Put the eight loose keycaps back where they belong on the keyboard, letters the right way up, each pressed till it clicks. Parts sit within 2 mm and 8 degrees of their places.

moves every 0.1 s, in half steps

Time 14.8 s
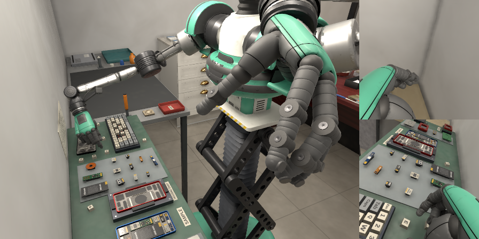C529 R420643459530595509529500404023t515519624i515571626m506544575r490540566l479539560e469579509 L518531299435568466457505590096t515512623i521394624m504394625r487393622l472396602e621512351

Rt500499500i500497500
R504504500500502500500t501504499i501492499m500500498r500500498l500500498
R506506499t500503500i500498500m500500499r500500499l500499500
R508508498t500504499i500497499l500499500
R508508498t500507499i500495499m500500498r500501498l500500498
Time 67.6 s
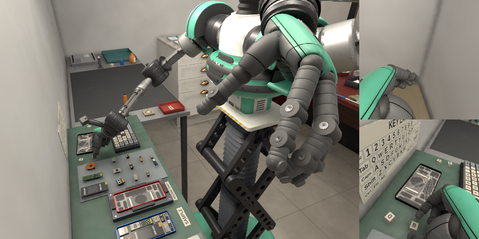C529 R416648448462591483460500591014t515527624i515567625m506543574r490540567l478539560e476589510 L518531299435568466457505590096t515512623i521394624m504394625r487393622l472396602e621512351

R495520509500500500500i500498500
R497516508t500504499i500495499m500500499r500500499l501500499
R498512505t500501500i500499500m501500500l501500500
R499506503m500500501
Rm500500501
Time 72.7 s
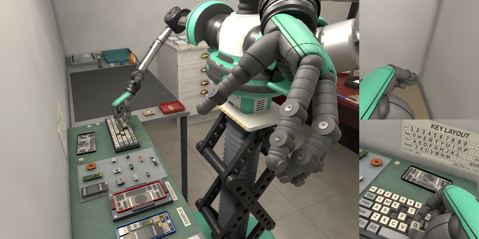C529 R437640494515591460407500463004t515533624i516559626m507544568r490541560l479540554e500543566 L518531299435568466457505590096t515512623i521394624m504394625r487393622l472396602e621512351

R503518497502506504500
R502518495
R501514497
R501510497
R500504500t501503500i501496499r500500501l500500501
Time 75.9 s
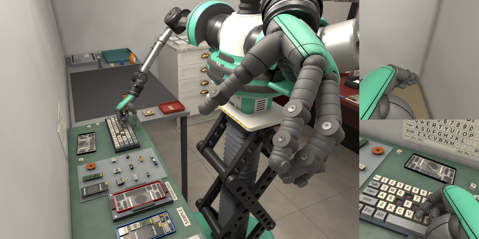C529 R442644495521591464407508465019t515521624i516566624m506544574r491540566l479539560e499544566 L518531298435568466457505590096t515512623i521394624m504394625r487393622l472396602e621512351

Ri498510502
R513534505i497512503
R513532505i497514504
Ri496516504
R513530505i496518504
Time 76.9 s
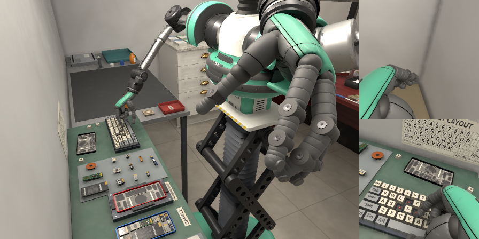C529 R441640493520591463406508467016t515525624i515570626m506544573r491540566l479539559e500542566 L517531299435568466457505590096t515512623i521394624m504394625r487393622l472396602e621512351

R456486437498508505500t500501500i500497500m500500501r499500500l500500501
R447490428499508507500t500503500i500498500m500500501r499501500l500500501
R443496425497510508500t499497501i499504501m500500502r500500502
R441500424497510508500r500500501
R443500423497508508500m500500501e460560457
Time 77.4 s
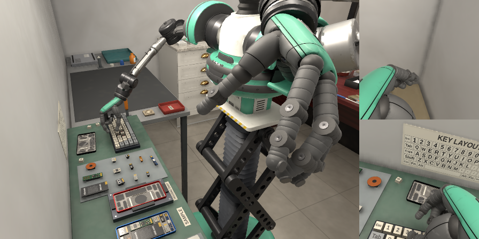C529 R427638473512591460403502475012t515528624i515567625m506543574r490540566l479539559e492558560 L518531299435568466457505590096t515512623i521394624m504394625r487393622l472396602e621512351

R443500423497508508500
R443502423497508508500
R446512426496508506500
R449520427496510506500
R459528440497510508500
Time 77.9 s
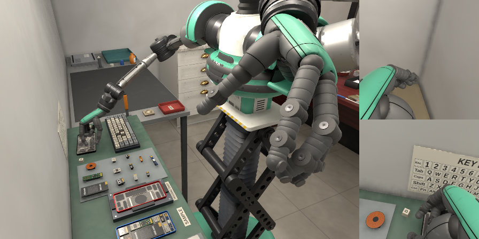C529 R411640452504590456402496482014t515527624i515567625m506543574r490540566l479539559e482573544 L518531299435568466457505590096t515512623i521394624m504394625r487393622l472396602e621512351

R471530456497508508500
R481526473498506505500
R488518488497504503500
R494508496
hold
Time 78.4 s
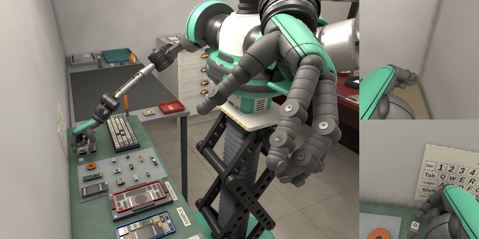C529 R406646445498589454401492487014t515527624i515567625m506543574r490540566l479539559e481581536 L518531299435568466457505590096t515512623i521394624m504394625r487393622l472396602e621512351

hold
R496508500
R491516500501498502500t500501500i500498500
R490520498i500499500
R490520498
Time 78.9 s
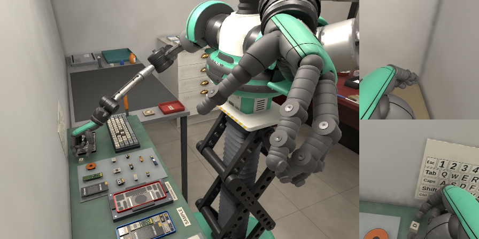C529 R405648445498589454401491486013t515527624i515567626m506543574r490540566l479539559e480582534 L518531299435568466457505590096t515512623i521394624m504394625r487393622l472396602e621512351

R491516500t500501500i500499500
R493512499
hold
hold
Rt500502500i500497500
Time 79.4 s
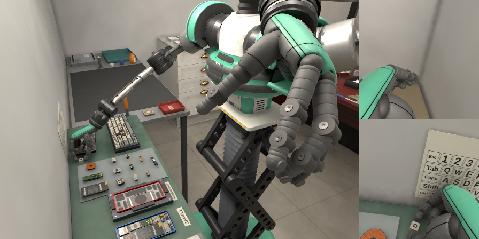C529 R403651445498589454401491486011t515528624i515566626m506543574r490540566l479539559e480583532 L518531299435568466457505590096t515512623i521394624m504394625r487393622l472396602e621512351

R500502500t500504500i501494500
Rt500504500
Rt499504500i500494500
Rt499504500i500494500
Rt499504500i500496500
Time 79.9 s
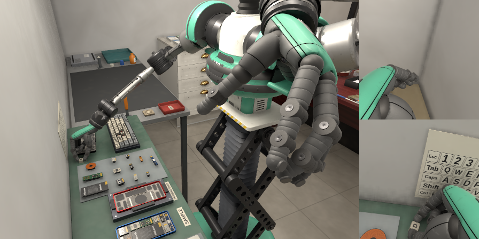C529 R403651445498589454401491486004t515532625i516559626m506543574r490540566l479539559e480583532 L518531299435568466457505590096t515512623i521394624m504394625r487393622l472396602e621512351

Rt500504499i501496498
Rt500507498i501493497m500500497r500500497l500500498
Rt500507497l501500497
Rt500508498i501492498m500500497r500500497
Rt500507498i501493498m500500497r500500497l501501498
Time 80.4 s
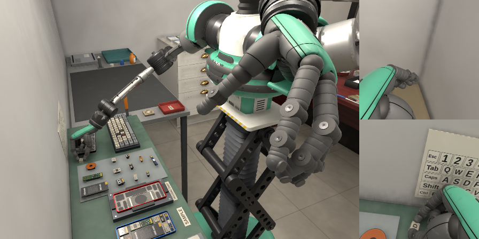C529 R403651445498589454401491486003t516533624i516558625m506544572r490540563l479539557e480583532 L518531299435568466457505590096t515512623i521394624m504394625r487393622l472396602e621512351

Rt500505499i501494499m500500497l500501498
Rm500500497r500501498
R500498500
R503482503500504500500r500501499
R509462505500508500500e500486520
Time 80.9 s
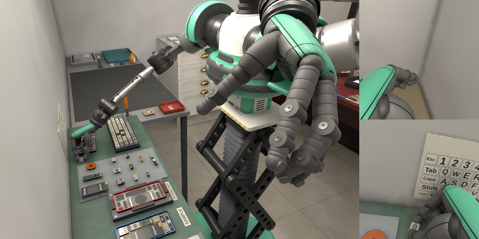C529 R403650445498589454401491488003t515532625i516558626m506544568r490541560l479540555e480583533 L518531299435568466457505590096t515512623i521394624m504394625r487393622l472396602e621512351

R512452508500518500500
R514450511500530500500
R523458522500536500500
R532470531500536500500
R539482537500538500500t501507498
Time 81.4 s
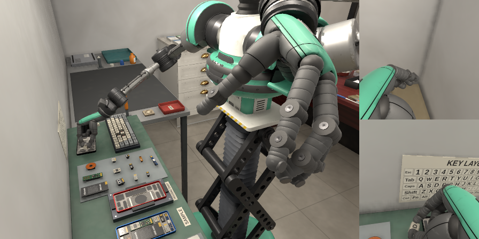C529 R410638451484589457402491517003t515532625i516558626m506544568r490541560l479540555e484582539 L518531299435568466457505590096t515512623i521394624m504394625r487393622l472396602e621512351

R543492540500538500500t501508498i501494498
R543498542502538499500i501493498m500500499r500501499l500500499
R543500540502538499500t501509498i501492497m500501498r500501498
R543502540502536499500l500501498e515506509
R543502540500536500500m500500498e514506507
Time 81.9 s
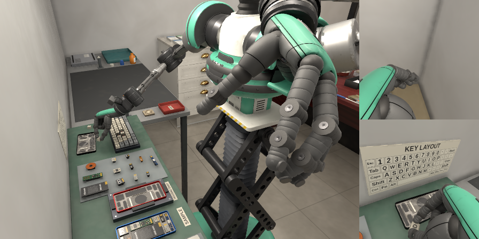C529 R419637461471589464412491547003t515533625i516557626m506545566r490542559l478540553e490584544 L518531299435568466457505590096t515512623i521394624m504394625r487393622l472396602e621512351

R544502539500538500500r500501499e515510504
R544502539502538499500
R542502538502538499500
R542504538502538499500
R544508537502538499500
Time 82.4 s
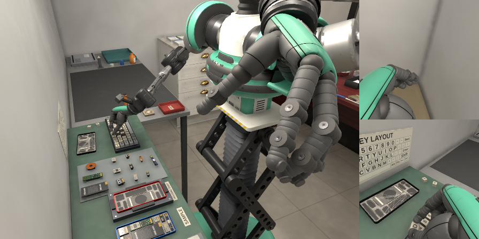C529 R432638474459589478437490577003t516533625i516558626m507544565r490543558l478541553e495588544 L518531299435568466457505590096t515512623i521394624m504394625r487393622l472396602e621512351

R541512536502536499500
R534514531502536499500
R525514521502534499500
R514512511502526499500e502518479
R506508504500514500500t500507498i501493498
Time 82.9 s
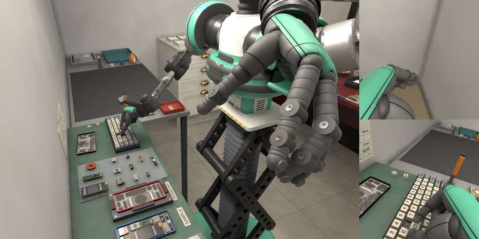C529 R438641480455589491461490592003t516533625i516558626m507544565r490543558l478541553e498593541 L518531299435568466457505590096t515512623i521394624m504394625r487393622l472396602e621512351

R502504499500506500500t501505499i501495499m500500501r500499501
Rl501499501
Ri501494498m500500502r500499502l501499502
Rt500505498
R500500500
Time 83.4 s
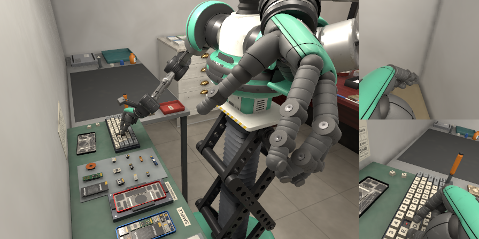C529 R439641480455589491463490592003t516533625i516558626m507544567r490541560l479540554e498594540 L518531299435568466457505590096t515512623i521394624m504394625r487393622l472396602e621512351

R500506500499504498500
R503512501499508498500
R503512501
R501510502
R500506500
